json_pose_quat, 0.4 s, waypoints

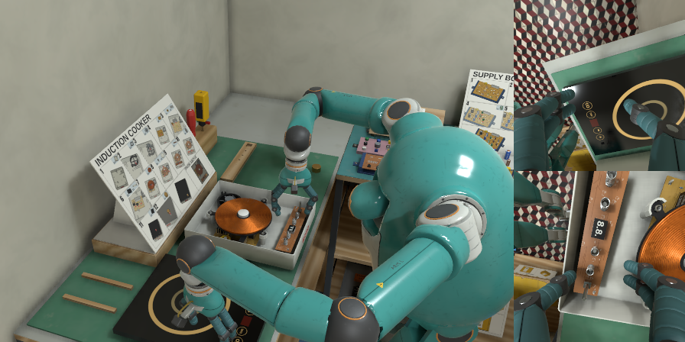R 335 -155 76, 1 4 -100, 100 2 1, 67, tips 0 -42 144, 12 43 147, -12 43 147. L 510 320 115, -4 -9 -100, 84 -55 2, 69, tips 0 44 145, 12 -43 147, -12 -42 146. Base. Camera 366 1004 976, 5 -83 -55, -100 -7 1
{"right": {"position": [0.335, -0.155, 0.076], "rotation": [0.012, -0.701, -0.712, -0.019], "gripper": 0.067, "thumb": [0.000, -0.042, 0.144], "index": [0.012, 0.043, 0.147], "middle": [-0.012, 0.043, 0.147]}, "left": {"position": [0.510, 0.320, 0.115], "rotation": [0.032, 0.878, 0.475, -0.038], "gripper": 0.069, "thumb": [0.000, 0.044, 0.145], "index": [0.012, -0.043, 0.147], "middle": [-0.012, -0.042, 0.146]}, "base": [0.000, 0.000, 0.000]}

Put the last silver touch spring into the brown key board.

{"right": {"position": [0.388, -0.144, 0.110], "rotation": [0.020, -0.810, -0.586, -0.016], "gripper": 0.076, "thumb": [0.000, -0.047, 0.145], "index": [0.012, 0.042, 0.147]}, "left": {"position": [0.585, 0.332, 0.072], "rotation": [0.043, 0.823, 0.565, -0.049], "gripper": 0.070, "index": [0.012, -0.043, 0.146], "middle": [-0.012, -0.043, 0.146]}}
